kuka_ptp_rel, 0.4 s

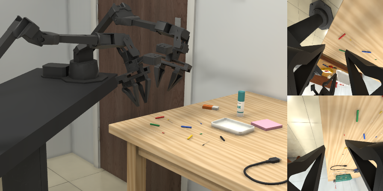R joints 51 43 54 -20 75 72, 476 -63 112, 35 -9 -93, 29 96 2, 45. L joints 28 46 49 25 89 -82, 501 141 113, -26 -35 -90, 93 -34 -14, 45. Camera 861 -1506 548, -24 93 -27, 97 26 1

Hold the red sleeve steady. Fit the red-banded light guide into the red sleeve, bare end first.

R: PTP_REL {A1 0.22, A2 5.95, A3 -2.37, A4 -4.85, A5 -5.50, A6 6.06}
L: PTP_REL {A1 -0.80, A2 9.34, A3 -9.65, A4 5.36, A5 1.30, A6 -25.12}
